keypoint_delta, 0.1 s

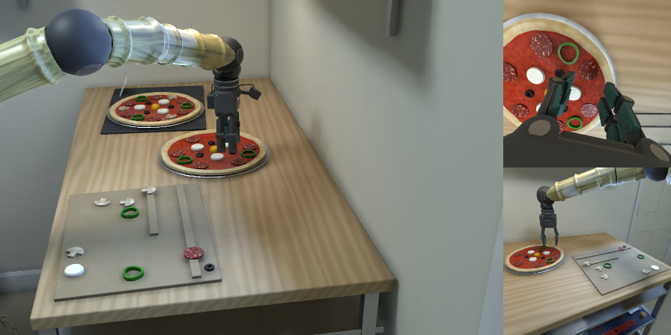R -65 641 1483, 1 100 0, -10 0 -100, 52. Camera 715, 0 44 90, 100 1 0

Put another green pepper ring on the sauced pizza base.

R468494460488501500509501500
